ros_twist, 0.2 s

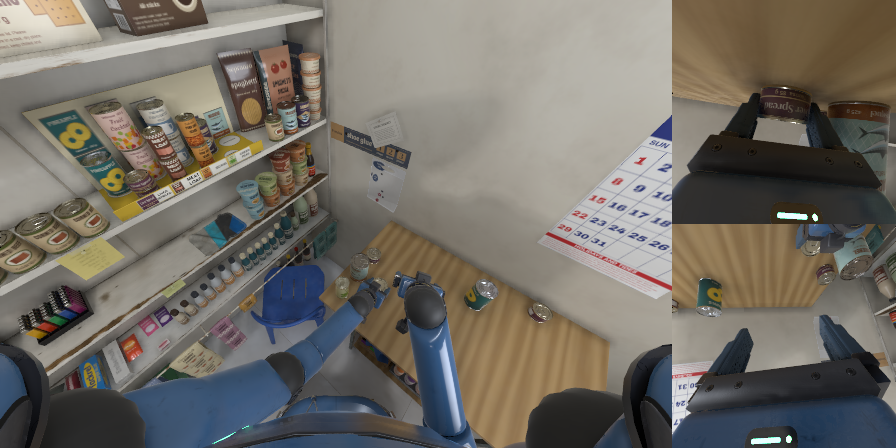R 427 -229 285, 62 -25 -74, 37 93 0, 94. L 546 -174 24, 63 -47 -61, 60 80 0, 64. Base. Head 0 49. Camera 108 0 903, 66 0 -75, 0 -100 0

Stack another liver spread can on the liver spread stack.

right_twist: {linear: {x: 0.000, y: 0.000, z: 0.000}, angular: {x: 0.00, y: 0.00, z: 0.00}}
right_gripper: {position: 0.094}
left_twist: {linear: {x: 0.001, y: -0.001, z: 0.044}, angular: {x: 0.00, y: 0.00, z: 0.00}}
left_gripper: {position: 0.055}
cmd_vel: {linear: {x: 0.000, y: 0.000}, angular: {z: 0.00}}
head: {pan: 0.00, tilt: 0.00}
